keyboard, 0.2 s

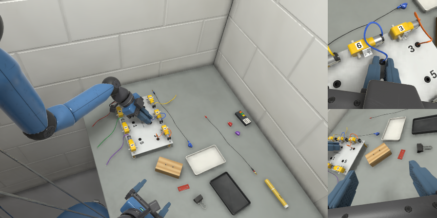R 33 821 283, 44 55 71, 76 20 -62, 94. L 3 924 653, 67 72 -16, -23 0 -97, 13. Base. Camera 983, 6 79 61, 100 -8 0

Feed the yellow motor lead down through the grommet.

L> a1 r1 z9
